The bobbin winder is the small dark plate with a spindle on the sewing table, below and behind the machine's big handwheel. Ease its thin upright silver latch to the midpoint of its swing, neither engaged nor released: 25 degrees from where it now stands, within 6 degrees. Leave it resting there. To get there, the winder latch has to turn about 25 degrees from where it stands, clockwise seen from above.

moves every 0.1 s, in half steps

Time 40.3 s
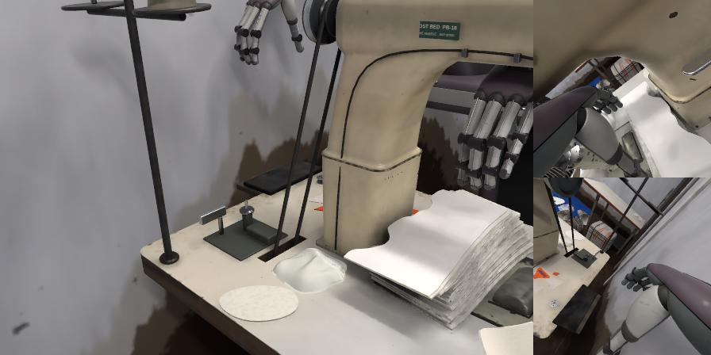C524 R498544509500600500427500432115t515476637i521609641m504609641r487610636l472611618e572445590 L567566404500600500573500568114t515524637i521391641m504391641r487390636l472389618e630453478

R502498501 L502498501
Rm500498500
Ri498500500m500476498r500488501l500497502
Ri496500500m501443479r501451491l498472508
Ri495500500m502435452r502429464l501433494
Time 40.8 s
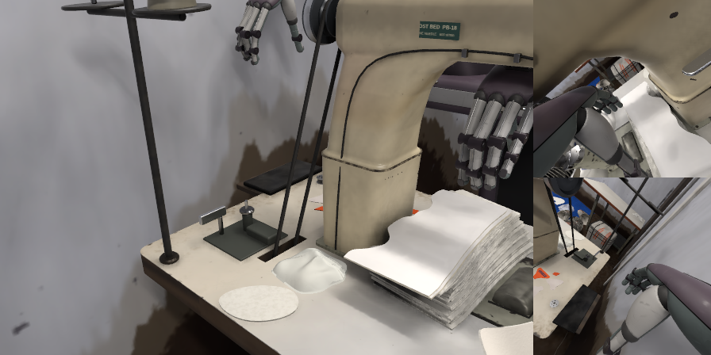C524 R498544509500600500427500432104t515476637i519609641m504579636r488589636l471602622e572445590 L567566404500600500573500568114t515524637i521391641m504391641r487390636l472389618e630453478

Ri496500500m502457447r504442438l505426459
Rm502484465r502473452l506456439
hold
Rm500499495r501499492l501503483
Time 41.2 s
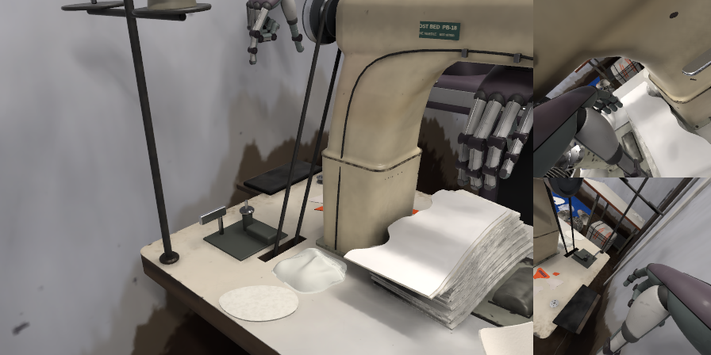C524 R498544509500600500427500432082t515475637i515609641m507535582r491531576l476530568e572445590 L567566404500600500573500568114t515524637i521391641m504391641r487390636l472389618e630453478

Rt500501500i500499500r500501494l501502495
R499502485501498498500t500511502i500488500
R493510458501496496500t500514502i500488500
R486520426499490496500t500515502i500488500
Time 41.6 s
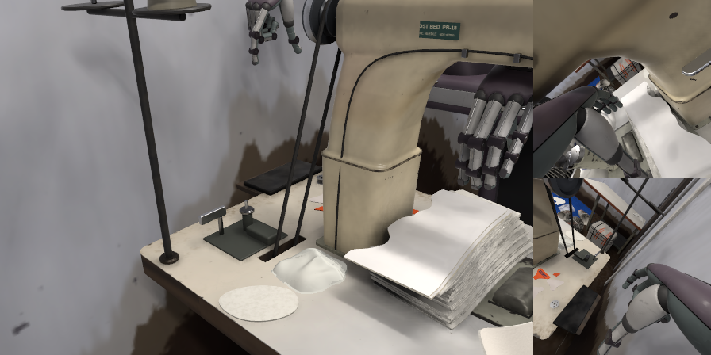C524 R498544507501600500427501431069t515484639i515599641m506535580r491532570l477532563e570445588 L567566404500600500573500568114t515524637i521391641m504391641r487390636l472389618e630453478

R478530398498486493500i500488500
R474538380495482496500i500488500
R468544370492480499500i500488500
R468550366488476505500t500504498i500488500
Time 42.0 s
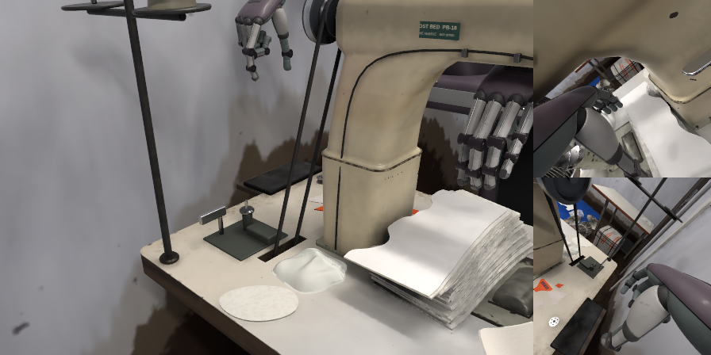C524 R494549493504600499432502426052t515494641i515586641m506535580r491532570l477532563e560450576 L567566404500600500573500568114t515524637i521391641m504391641r487390636l472389618e630453478

R466554365484470512500t500509499i500488500
R464560371481468519500t500511500i500495500
R465562380477464524500t500511500i500495500
R467560393476462528500t500509500
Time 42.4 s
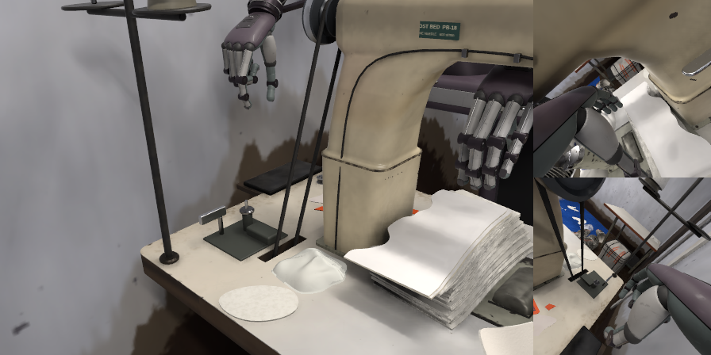C524 R487559470498600491446491416035t515505640i515574641m506535580r491532570l477532563e551457560 L567566404500600500573500568114t515524637i521391641m504391641r487390636l472389618e630453478

R469552408475460532500i500499500
R470546423478460535500t500506500i501489498m500500498r500500498l500500499
R473542434480460536500t499500500i500499500m501500500r501500500l501500500
R476540444484460537500t500501500m500500501r500500501
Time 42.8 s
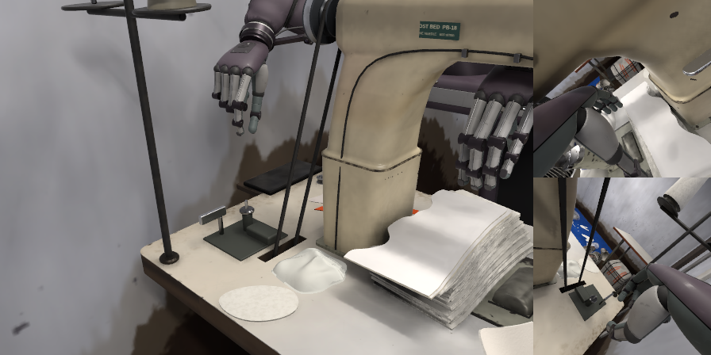C524 R482567456485596478468474409024t515512640i516566640m507535579r491532569l478532562e551464542 L567566404500600500573500568114t515524637i521391641m504391641r487390636l472389618e630453478

R479538453486460536500m500500501r500500501
R483534463491460535500i500502500
R486528470496460532500l499500500
R488522477503462530500
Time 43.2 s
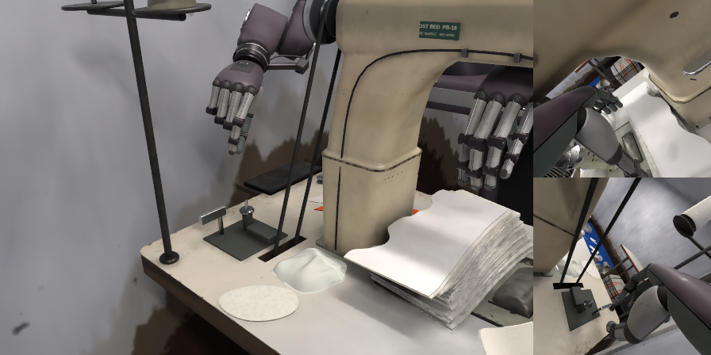C524 R478572448473591468494466406026t515512640i515571641m507535580r491532570l478532563e548472535 L567566404500600500573500568114t515524637i521391641m504391641r487390636l472389618e630453478

R491516482508466528500
R494508487510472522500
R497504491511476518500
R497500495510482514500
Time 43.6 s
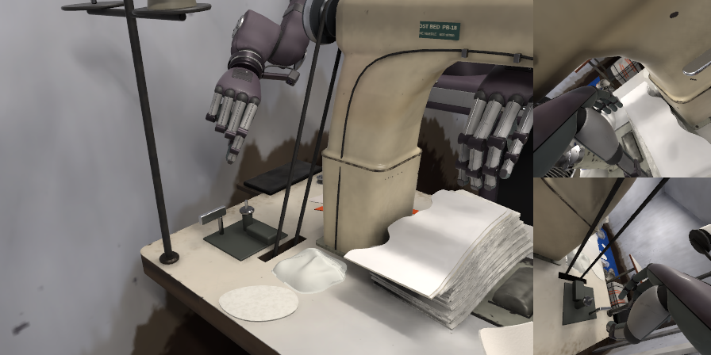C524 R476575446467589468514471405026t515512640i515571641m507535580r491532570l477532563e546475534 L567566404500600500573500568114t515524637i521391641m504391641r487390636l472389618e630453478

R501500498507486511500
R501500498504492506500
hold
R502498501
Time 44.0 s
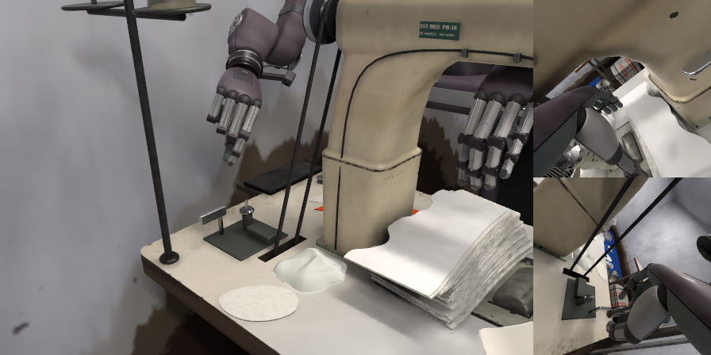C524 R476575445465588469521475405026t515512640i515571641m507535580r491532570l477532563e545476534 L567566404500600500573500568114t515524637i521391641m504391641r487390636l472389618e630453478

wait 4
R504496501
hold
hold
hold
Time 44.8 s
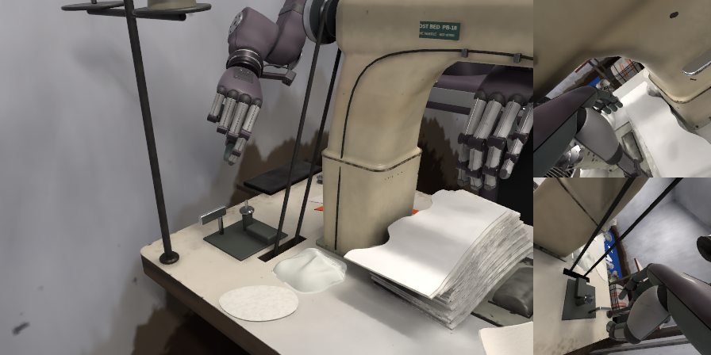C524 R476575445465588469521475405026t515512640i515571641m507535580r491532570l477532563e545476534 L567566404500600500573500568114t515524637i521391641m504391641r487390636l472389618e630453478

R502498501499498502500t500501500i500499500
R495502490501494503500t500511500i500489500
R488506477504488506500t500510499i500491498m500500499r500500498l500500499
R479514462505482510500t500503500i500497500m500499500r500500499l501500500
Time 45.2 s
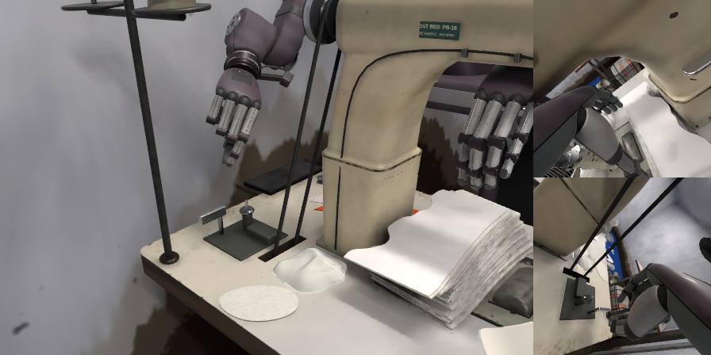C524 R475575443464588468524476406013t515521639i515562639m507535579r491532569l477532562e545477533 L567566404500600500573500568114t515524637i521391641m504391641r487390636l472389618e630453478

R472518451506478513500t500503500i500497500m500500501
R469526446508474515500t501510498i501489497m500500499r500500499l500500499
R467534445508472515500t500503500i500497500m500501500r500500501l499500500
R470544448508472515500t501510498i501491497m500500498r500500499l500500499
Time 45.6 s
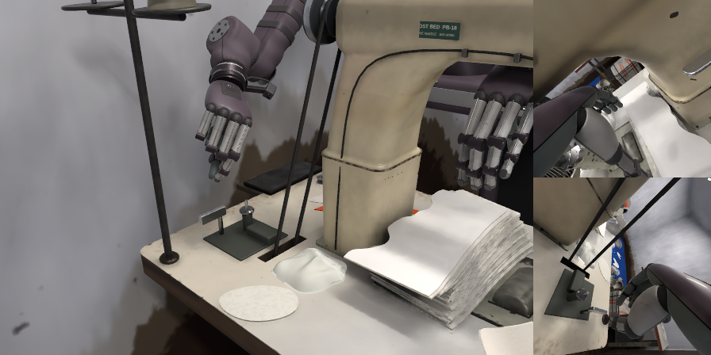C524 R470579435462587467538483409005t516526639i516557639m507535579r491532569l478532562e541487528 L567566404500600500573500568114t515524637i521391641m504391641r487390636l472389618e630453478

R473554453508474515500t499496501i499504502m500500501r500500501l500500501
R481556462506478513500
R487556475505482510500
R493548483
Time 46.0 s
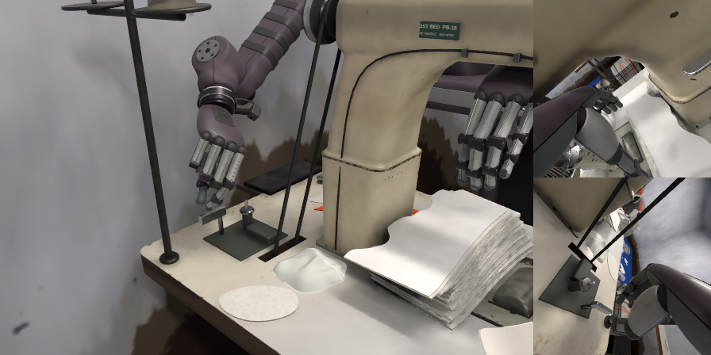C524 R466588429461586466550489414009t515524639i515560640m507535580r491532570l478532563e538502522 L567566404500600500573500568114t515524637i521391641m504391641r487390636l472389618e630453478

R496538492
R499526497
R500516500
hold
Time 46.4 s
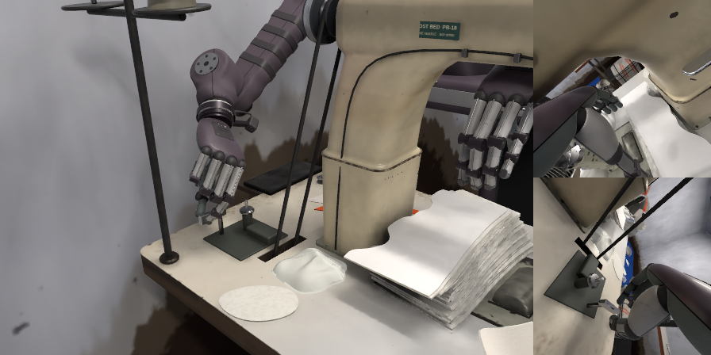C524 R466593428461585466551489415009t515524639i515560640m507535580r491532570l478532563e537507521 L567566404500600500573500568114t515524637i521391641m504391641r487390636l472389618e630453478

hold
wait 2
R502500501t500506500i500496500
R502504501
Ri500495500
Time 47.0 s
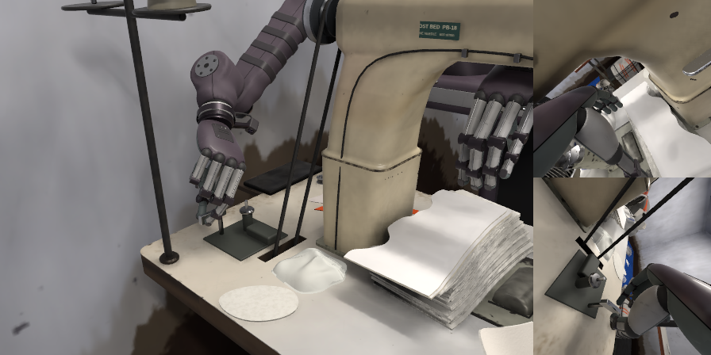C524 R466593428461585466551489415004t515528639i515557640m507535580r491532570l478532563e537508521 L567566404500600500573500568114t515524637i521391641m504391641r487390636l472389618e630453478

Rt500504500i500495500
Rt500499500i500495500
R502498501i500495500
R501498503500504500500i500495500
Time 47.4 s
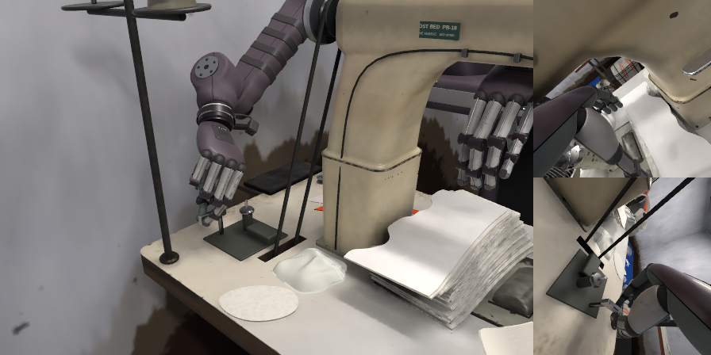C524 R465594428461585466551489415000t515528640i515552641m507535580r491532570l478532563e537509521 L567566404500600500573500568114t515524637i521391641m504391641r487390636l472389618e630453478

R498498506499508502500i500495500
R496498507499512502500t501501500i500499499
R494498511499516502500t501514496i502487493m500500498r500500498l500500498
R494498513500518500500t503527491i505473485m500500496r500500496l500500497
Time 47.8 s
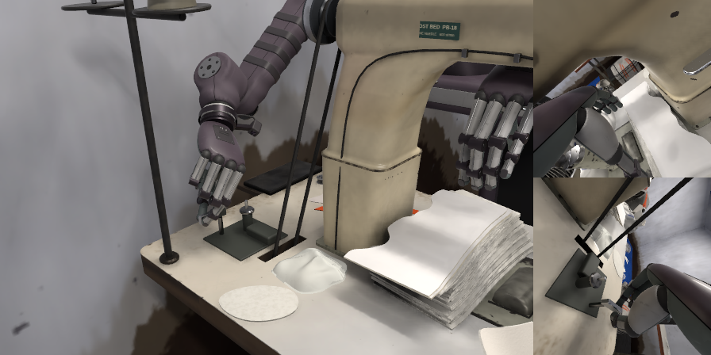C524 R465594429459585467547489412000t515531639i515551641m507535580r491532569l478532562e537507521 L567566404500600500573500568114t515524637i521391641m504391641r487390636l472389618e630453478

R493498515500518500500t504536484i507463476
R493496517500518500500t505534485m500500496r500500496l500501497 L501498503
R492496518502516501500i508462475m500500496r500501496l500501497
Rt504531487i507465478m500500496l500501497
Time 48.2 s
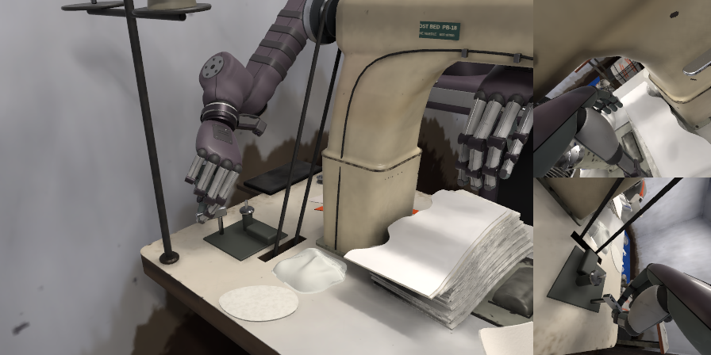C524 R464594431456585471539489408000t516534638i515550640m507535574r491532564l478533558e538503522 L567566404500600500573500568114t515524637i521391641m504391641r487390636l472389618e630453478

Rt503531486i507463476m500500496r500501497l500501497
R503498503500502500500t503533485i508462475m500500496r500501497l500501497
Rm500500496r500501497l500501497 L502498501
Rt503532485m500501496r500501497l500501497
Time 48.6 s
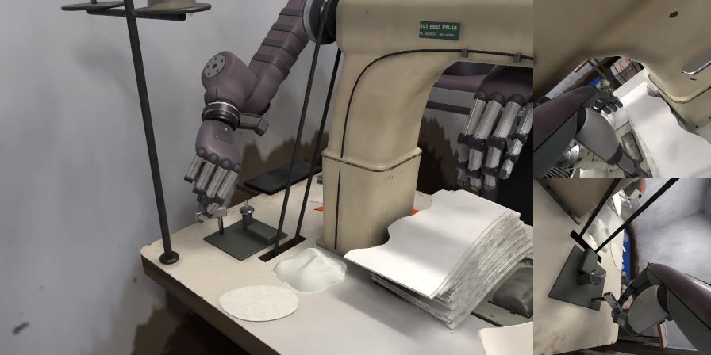C524 R463594431455585473537490408000t516534638i515550641m507536569r491534560l478534554e538502522 L567566404500600500573500568114t515524637i521391641m504391641r487390636l472389618e630453478

hold
Rt502525490i506470483r500501499
R504496501t501509497i502489495m500500501r500500501l500500501
R504494501t500499500i500501500m500499502
R504490501t500497500i500503500
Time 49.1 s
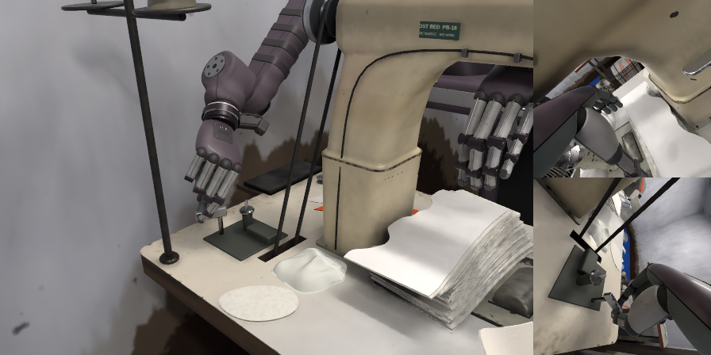C524 R464594431455585473537490408000t516532638i515552641m507536568r491534559l478535553e538502522 L567566404500600500573500568114t515524637i521391641m504391641r487390636l472389618e630453478

R504486501t500495500i500504500
R503472503t499483500i500517499m500501504r500498505l500498504
R504458506t499474500i500524499m500500505r500498507l500498506
R512436514500502500500t499480501i500519500m499500508r500499507l500499506
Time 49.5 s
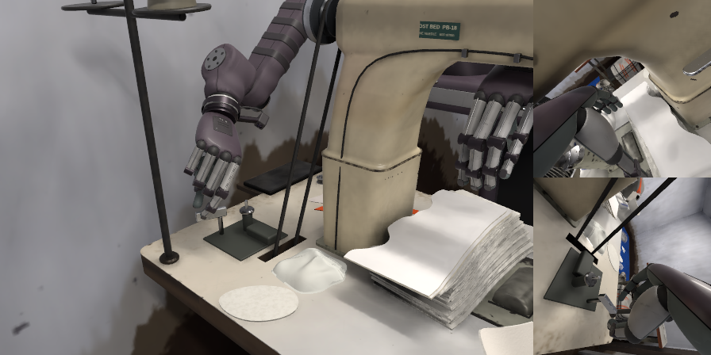C524 R464590432455585473537489408029t515511639i515573640m507536573r491532565l478533558e539500522 L567566404500600500573500568114t515524637i521391641m504391641r487390636l472389618e630453478

R521420526501502498500t500491501m499499507r500500506l500499505
R531410540
R542414551501502496500m500500503l500499502
R547428557499502496500
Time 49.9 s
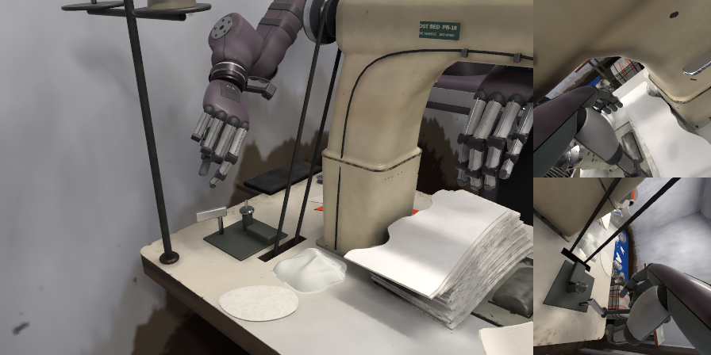C524 R469577437456586473536489407035t515507640i515577641m506535579r491533569l478532562e542487526 L567566404500600500573500568114t515524637i521391641m504391641r487390636l472389618e630453478

R548442560500504494500
R545456557e528432536
R540468551
R531478535
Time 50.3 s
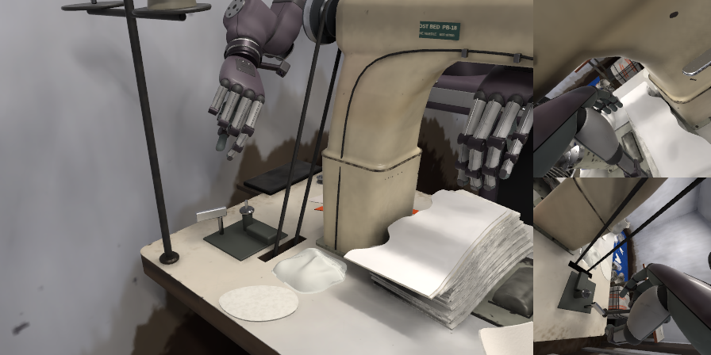C524 R475570445457586473534488407035t515507640i515577641m506535580r491533570l478532562e547475533 L567566404500600500573500568114t515524637i521391641m504391641r487390636l472389618e630453478

hold
R508494509501500498500
hold
hold
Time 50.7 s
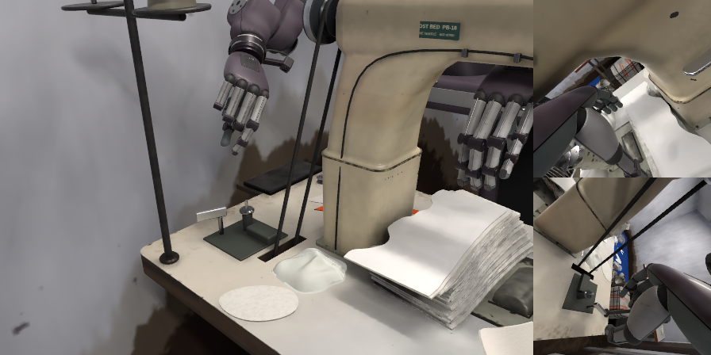C524 R477570447458587474534488407035t515507640i515577641m506535580r491533570l478532562e548472535 L567566404500600500573500568114t515524637i521391641m504391641r487390636l472389618e630453478

hold
hold
hold
hold
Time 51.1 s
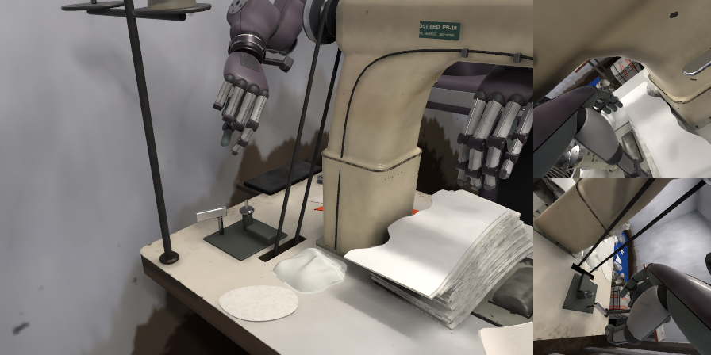C524 R477570447458587474534488407035t515507640i515577641m506535580r491533570l478532562e548472535 L567566404500600500573500568114t515524637i521391641m504391641r487390636l472389618e630453478

hold
hold
hold
hold
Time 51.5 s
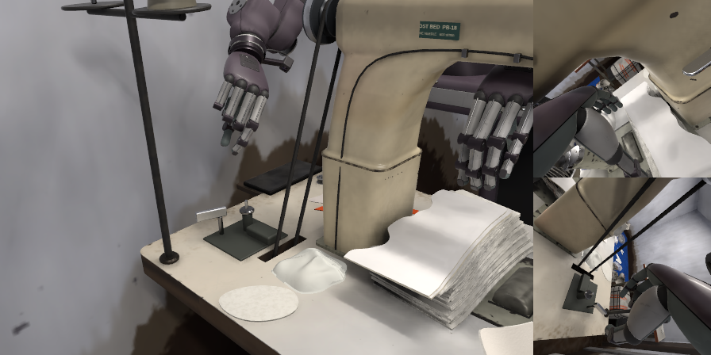C524 R477570447458587474534488407035t515507640i515577641m506535580r491533570l478532562e548472535 L567566404500600500573500568114t515524637i521391641m504391641r487390636l472389618e630453478

done
